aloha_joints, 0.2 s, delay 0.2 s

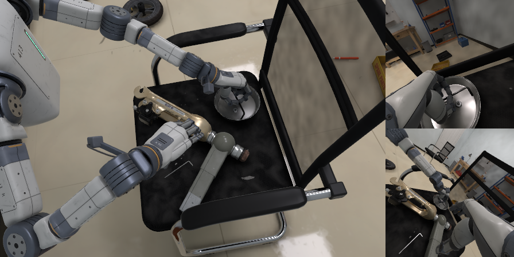R joints 2 59 20 115 92 -75 -26, 406 -268 648, 19 18 -97, 70 67 26, 90, tips 15 -6 124, 21 99 125, 4 99 125, -12 100 121, -28 100 105. L joints 62 -2 -77 42 23 -40 76, 634 -66 464, 19 -29 -94, -98 -11 -16, 0, tips 18 -37 106, 19 -52 108, 6 -45 64, -10 -42 58, -22 -41 52. Torso joints 212. Camera 426 -604 1312, 4 49 -87, 98 -20 -7
[1.078, -0.041, -1.336, 0.725, 0.399, -0.691, 1.321, 0.00, 0.018, -0.037, 0.106, 0.019, -0.052, 0.108, 0.006, -0.045, 0.064, -0.010, -0.042, 0.058, -0.022, -0.041, 0.052, 0.043, 1.031, 0.353, 2.015, 1.599, -1.309, -0.449, 0.94, 0.015, -0.006, 0.124, 0.021, 0.099, 0.125, 0.004, 0.099, 0.125, -0.012, 0.100, 0.121, -0.028, 0.100, 0.105, 0.212]

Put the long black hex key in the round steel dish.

[1.093, -0.052, -1.408, 0.686, 0.432, -0.652, 1.360, 0.01, 0.018, -0.040, 0.104, 0.020, -0.048, 0.106, 0.006, -0.045, 0.064, -0.011, -0.043, 0.058, -0.021, -0.041, 0.052, 0.043, 1.031, 0.352, 2.015, 1.599, -1.309, -0.449, 0.94, 0.015, -0.006, 0.124, 0.021, 0.099, 0.125, 0.004, 0.100, 0.125, -0.012, 0.100, 0.121, -0.027, 0.099, 0.105, 0.211]
